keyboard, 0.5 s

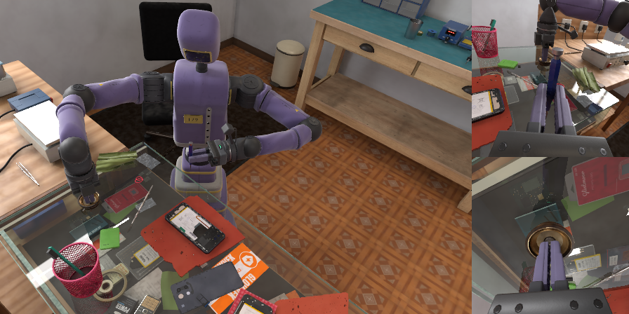R -330 762 588, -1 100 0, 83 1 56, 2. L -61 685 696, -95 0 -33, -33 0 95, 10. Camera 788, 6 69 72, 100 -9 0

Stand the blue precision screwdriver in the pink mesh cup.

R> f1 z7 L> x10
